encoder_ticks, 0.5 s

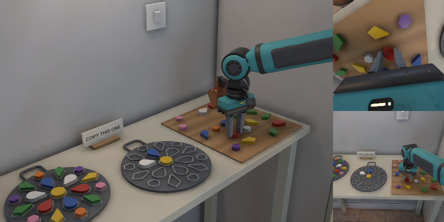R joints -19 -1 109 0 71 30, 605 187 27, 0 -1 -100, 19 98 0, 30. Camera -45 1062 597, 67 -61 -42, -68 -74 -2
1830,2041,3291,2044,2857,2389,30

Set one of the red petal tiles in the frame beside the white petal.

1772,2057,3231,2043,2903,2558,0
